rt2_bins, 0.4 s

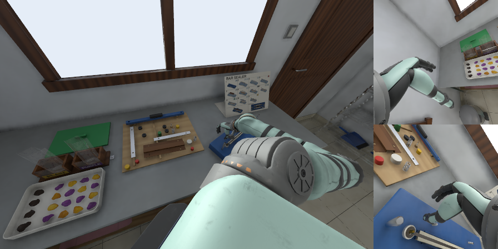R 176 -579 888, -1 -1 -100, 92 -39 0, 42, tips 12 11 105, 20 65 105, 5 66 105. L 385 328 1345, 0 0 -100, -100 0 0, 81, tips 13 10 103, 18 -89 104, 3 -90 105. Base. Head -52 44. Camera 69 -65 1450, 41 -57 -72, -79 -62 4

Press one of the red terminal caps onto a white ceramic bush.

0 171 190 128 129 128 106 169 128 130 128 128 126 128 128 126 128 128 128 128 128 128 128 0 128 128 128 128 128 128 128 128 128 128 128 128 128 128
